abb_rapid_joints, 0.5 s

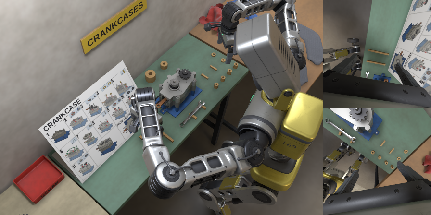R joints 114 64 -88 128 113 -102 25, 314 -234 222, 0 0 -100, 65 -76 0, 110. L joints 122 56 -112 110 108 -89 129, 407 247 192, 0 0 -100, 98 -19 0, 110. Torso joints 373. Base. Camera 40 769 1282, 28 -48 -83, -87 -50 0
T_ROB_R: MoveAbsJ [113.7,64.4,-88.3,128.0,112.7,-101.7,25.4], vmax, fine, tool0;
T_ROB_R: g_MoveTo 109.8;
T_ROB_L: MoveAbsJ [122.3,55.6,-111.8,109.8,108.4,-89.2,129.5], vmax, fine, tool0;
T_ROB_L: g_MoveTo 110.0;
Set_torso [372.6];
Set_base [0.0,0.0,0.0];

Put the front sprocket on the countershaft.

Stop;
